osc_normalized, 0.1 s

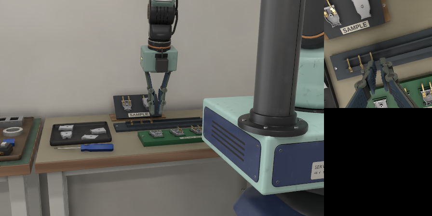R 527 147 916, 20 0 -98, -2 -100 0, 11. Base. Camera -486 393 1179, 94 -24 -25, -25 -97 1

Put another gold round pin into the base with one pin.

[0.040, 0.021, -0.016, 0.000, 0.000, 0.000, 0.84, 0.000, 0.000, 0.000]
